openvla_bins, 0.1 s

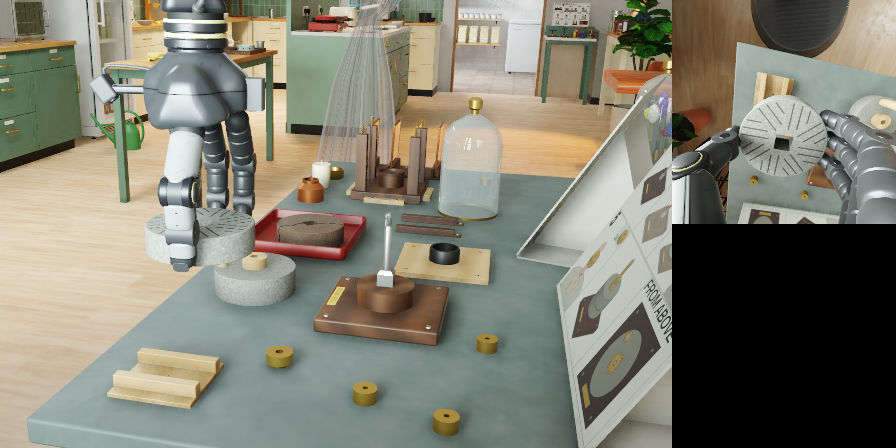R -137 3 752, -3 96 29, 8 -29 95, 103, tips 0 -65 176, 30 54 178, 0 61 178, -30 54 178. Camera 1190, 2 -95 -30

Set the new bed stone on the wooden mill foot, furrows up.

140 124 137 128 128 128 146 128 128 128 128 128 128 128 128 128 128 128 128
